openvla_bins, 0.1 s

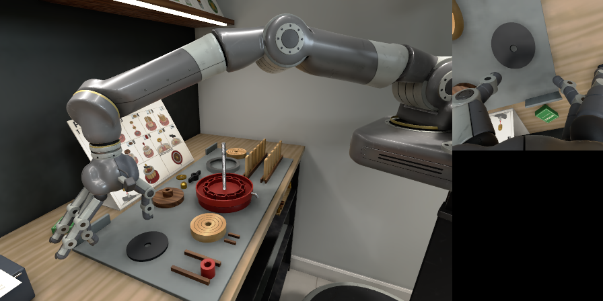R -248 172 586, 2 93 35, -74 25 -63, 105, tips 0 -65 176, 30 125 157, 0 63 178, -30 124 157. Base. Camera 429, -2 -94 -35

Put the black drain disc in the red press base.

128 128 128 128 128 128 177 128 128 128 128 128 128 128 128 128 128 128 128 128 128 128
